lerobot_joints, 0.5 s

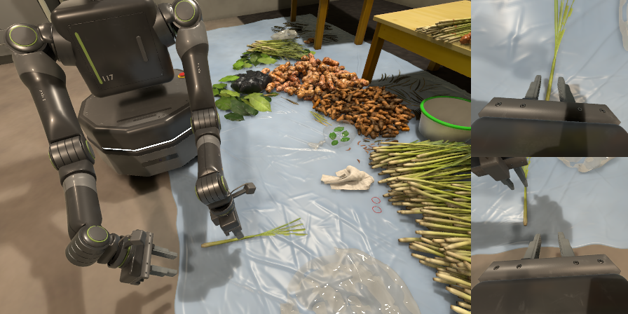R joints 50 0 39 42 -74 104, 671 -15 95, 11 62 -78, 99 -17 0, 35. L joints 39 -3 58 -13 -94 -85, 617 185 52, 7 22 -97, 100 -8 5, 34. Torso joints 12. Camera 989 112 708, -71 18 -68, 33 94 -9
{"right_j1.pos": 49.6, "right_j2.pos": -0.5, "right_j3.pos": 38.6, "right_j4.pos": 42.4, "right_j5.pos": -73.9, "right_j6.pos": 103.8, "right_grip.pos": 31, "left_j1.pos": 38.9, "left_j2.pos": -3.0, "left_j3.pos": 58.0, "left_j4.pos": -12.6, "left_j5.pos": -93.5, "left_j6.pos": -84.6, "left_grip.pos": 31, "t1.pos": 12.0}

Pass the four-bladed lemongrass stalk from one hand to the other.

{"right_j1.pos": 48.8, "right_j2.pos": -1.3, "right_j3.pos": 39.5, "right_j4.pos": 41.5, "right_j5.pos": -73.7, "right_j6.pos": 104.3, "right_grip.pos": 31, "left_j1.pos": 35.1, "left_j2.pos": 9.5, "left_j3.pos": 71.1, "left_j4.pos": 29.0, "left_j5.pos": -98.8, "left_j6.pos": -78.0, "left_grip.pos": 31, "t1.pos": 11.9}
